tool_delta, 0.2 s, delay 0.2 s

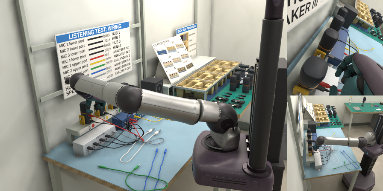R -268 570 1300, -14 98 10, 61 0 79, 10, tips 17 29 106, 18 65 108, 7 43 73, -10 41 65, -22 39 58. Base. Camera 729, -2 35 94, 100 4 0

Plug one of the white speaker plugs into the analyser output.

R412545448491501548501t500500500i500500500m500500501r500499501l501500501 B500500500
